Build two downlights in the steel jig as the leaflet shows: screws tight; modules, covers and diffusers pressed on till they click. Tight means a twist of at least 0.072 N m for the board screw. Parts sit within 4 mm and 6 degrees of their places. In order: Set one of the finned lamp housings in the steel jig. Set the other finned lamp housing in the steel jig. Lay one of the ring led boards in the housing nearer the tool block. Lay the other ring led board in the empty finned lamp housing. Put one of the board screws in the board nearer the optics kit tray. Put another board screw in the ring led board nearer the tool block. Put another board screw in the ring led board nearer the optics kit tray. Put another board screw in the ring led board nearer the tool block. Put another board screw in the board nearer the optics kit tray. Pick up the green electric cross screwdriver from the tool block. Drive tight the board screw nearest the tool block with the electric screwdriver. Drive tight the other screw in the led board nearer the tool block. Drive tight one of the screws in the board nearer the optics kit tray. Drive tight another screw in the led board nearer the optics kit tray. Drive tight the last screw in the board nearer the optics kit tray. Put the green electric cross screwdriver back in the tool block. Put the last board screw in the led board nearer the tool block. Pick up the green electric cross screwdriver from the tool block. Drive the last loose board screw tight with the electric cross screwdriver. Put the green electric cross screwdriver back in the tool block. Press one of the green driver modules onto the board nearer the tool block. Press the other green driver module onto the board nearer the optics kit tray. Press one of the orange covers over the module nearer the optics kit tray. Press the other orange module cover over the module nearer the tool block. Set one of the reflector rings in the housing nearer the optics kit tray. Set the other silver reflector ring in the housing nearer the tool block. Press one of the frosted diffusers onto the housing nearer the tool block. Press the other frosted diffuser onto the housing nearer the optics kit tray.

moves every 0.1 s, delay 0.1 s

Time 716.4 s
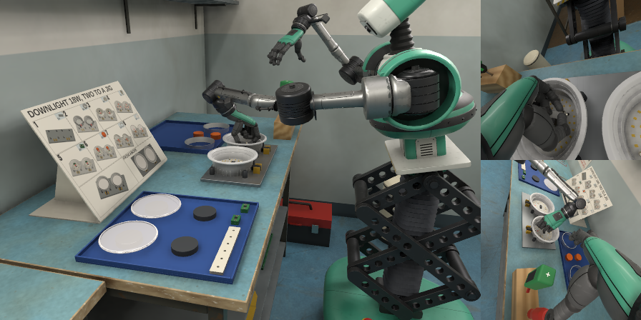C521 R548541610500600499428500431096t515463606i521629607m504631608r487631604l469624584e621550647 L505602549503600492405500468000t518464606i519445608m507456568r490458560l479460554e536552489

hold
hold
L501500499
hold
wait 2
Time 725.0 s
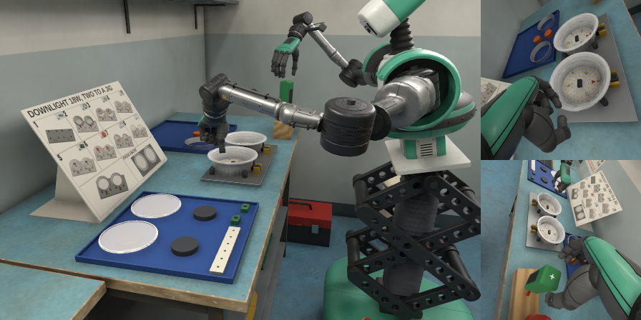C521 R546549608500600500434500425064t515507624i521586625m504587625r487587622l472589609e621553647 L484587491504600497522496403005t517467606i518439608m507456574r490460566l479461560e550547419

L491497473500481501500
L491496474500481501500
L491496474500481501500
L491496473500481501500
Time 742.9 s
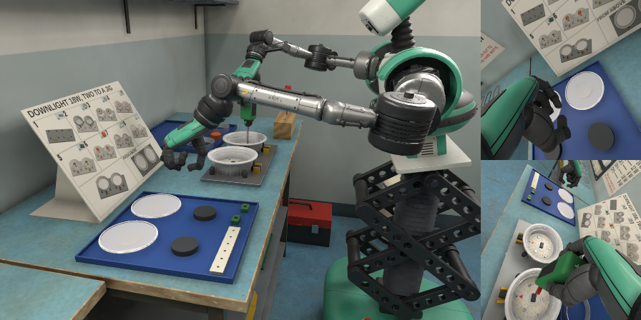C521 R507563545501600500451500413035t521522624i521572625m504572625r487561620l472568609e576536623 L467580439500600500600500494005t517467606i518439608m507456574r490460566l479461560e569542404

R501504500500492500500t504545480m500485495r500503501e498502498
R501504500500498499500t501544480m500487495r501493498
hold
Rt499544480r501495498
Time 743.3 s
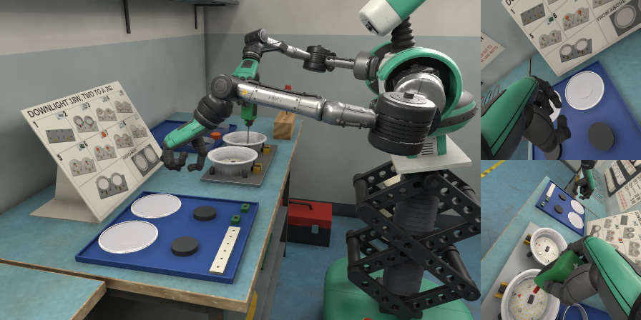C521 R508563545501600500464500407034t526523624i520573625m504570625r487566622l472568609e575536621 L467580439500600500600500494005t517467606i518439608m507456574r490460566l479461560e569542404

R500503500500499500500t499544480r500501500
R500502501500495500500
R500501501500493499500t497544480r500499500
Rr501497499
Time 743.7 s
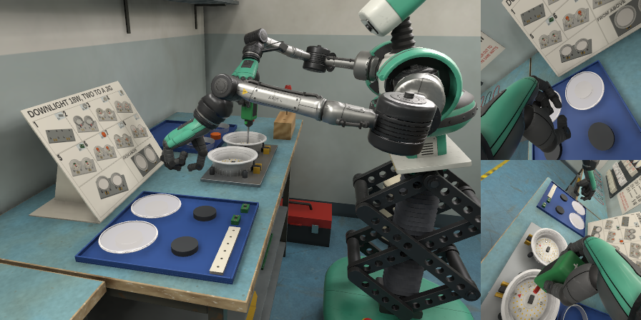C521 R508563545501600500467500406034t525523624i520573625m503570624r487564621l472568609e574536621 L467580439500600500600500494005t517467606i518439608m507456574r490460566l479461560e569542404

R500501500t496544480
Rt496544480r501499500
hold
R500500500500501500500t495544480r500497499
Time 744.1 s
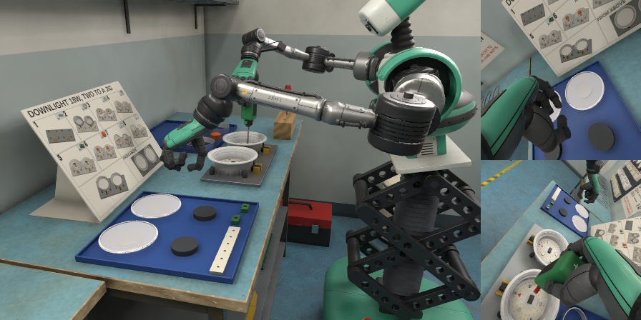C521 R508563545502600500471500404034t523522624i520573625m503570625r488564621l472568609e574537620 L467580439500600500600500494005t517467606i518439608m507456574r490460566l479461560e569542404

R500499500500504500500
R500499500500505500500
R500498500t496544480r501495498
R500497500500502500500
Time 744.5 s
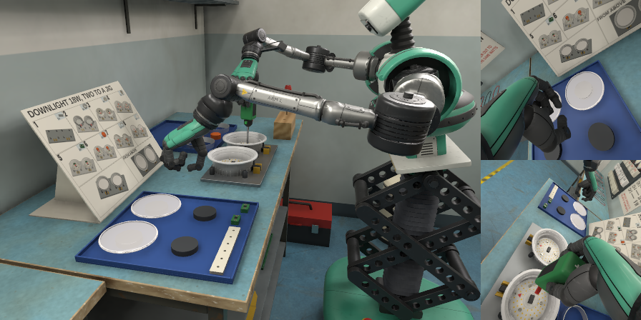C521 R507563545502600500467500406035t520522624i520573625m503571625r487566622l472568609e574536621 L467580439500600500600500494005t517467606i518439608m507456574r490460566l479461560e569542404

R500496500t497544481m501485495r501492498
R501496500
R501495500
R501496500500501500500i500473491r502491497
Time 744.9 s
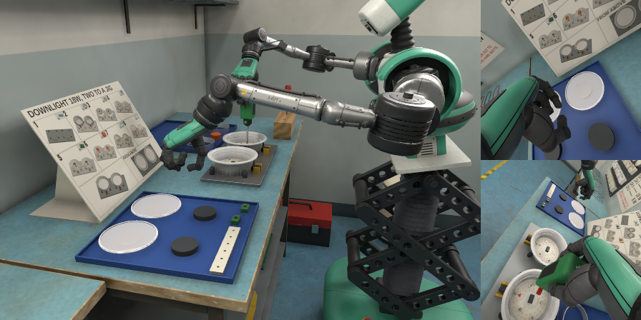C521 R507562545502600500465500406035t516521624i520572625m503572625r487567622l472568609e574536621 L467580439500600500600500494005t517467606i518439608m507456574r490460566l479461560e569542404

hold
hold
R500491500
R501482501
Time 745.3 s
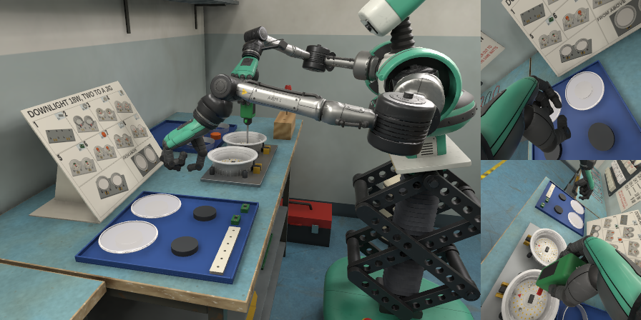C521 R507562545502600500464500407036t515521624i521571625m504572625r487567622l472568609e574536621 L467580439500600500600500494005t517467606i518439608m507456574r490460566l479461560e569542404

R503471506
R506466513500501501500e506485505
R514474526500503501500e516489517
R523486538500505500500e528497529
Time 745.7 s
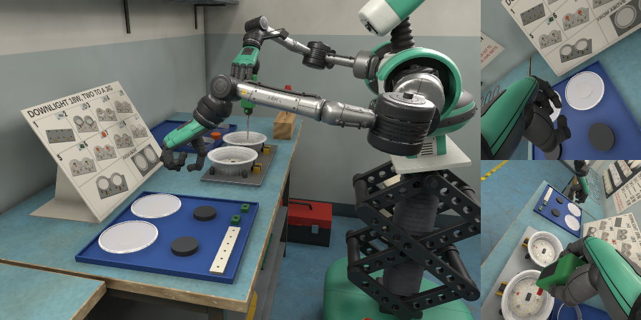C521 R508554547502600500464500407036t515521624i521571625m504572625r487568622l472568609e575531621 L467580439500600500600500494005t517467606i518439608m507456574r490460566l479461560e569542404

R527494545500506499500e534503533
R527495546500506499500e537503531
R527496545500505500500
R527495545500505500500t502546480m501485495
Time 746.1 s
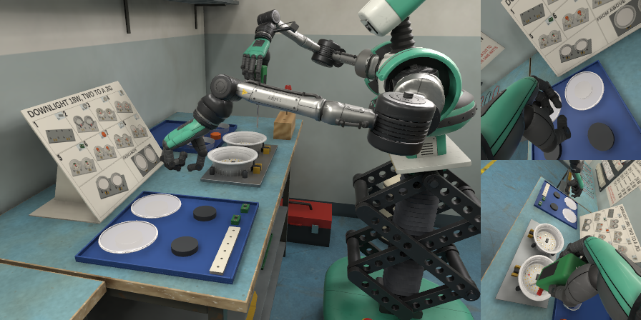C521 R517548563501600500457500410036t515521624i521571625m504572625r488568622l472568609e588531634 L467580440500600500600500494005t517467606i518439608m507456574r490460566l479461560e569542404

R528496545500506499500
R527496546500506499500
R527496546500506499500
R527496545500506500500
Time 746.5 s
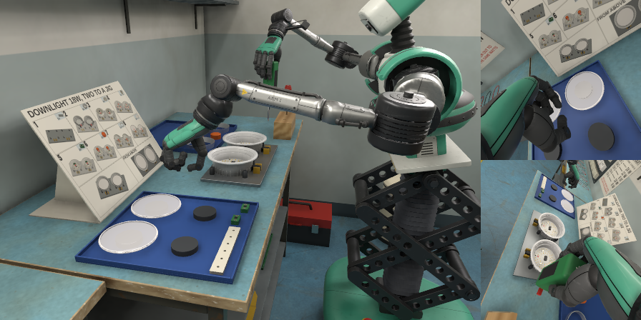C521 R528547582501600499450500414036t515521624i521571625m504572625r488568622l472568609e605534643 L467580439500600500600500494005t517467606i518439608m507456574r490460566l479461560e569542404

R527496543501505500500e540500510
R524498540501505499500e536499507
R519504531500504499500
R512508521
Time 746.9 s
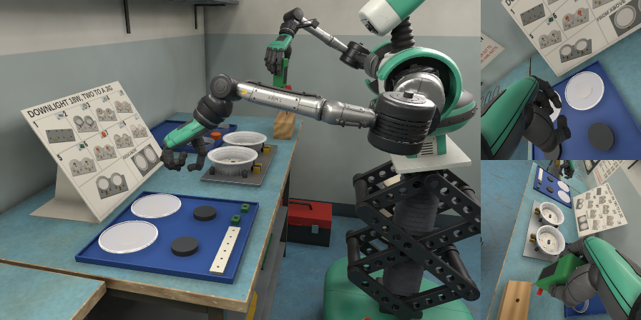C521 R540546602501600500442500419036t515521624i521571625m504572625r488568622l472568609e622534648 L467580439500600500600500494005t517467606i518439608m507456574r490460566l479461560e569542404

R506506510
hold
hold
R500498500501501500500
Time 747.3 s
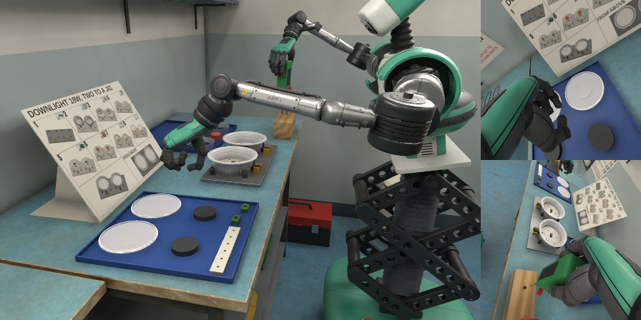C521 R543549608501600499441500420036t515521624i521571625m504572625r488568622l472568609e627535648 L467580439500600500600500494005t517467606i518439608m507456574r490460566l479461560e569542404

R500499500
R500499500500500500500
hold
hold
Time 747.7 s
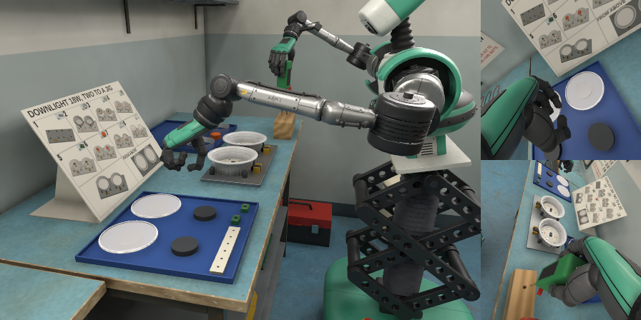C521 R543549608501600500440501420036t515521624i521571625m504572625r488568622l472568609e627535648 L467580439500600500600500494005t517467606i518439608m507456574r490460566l479461560e569542404

R501499499
R503500499
R504501500500501500500
R505502500
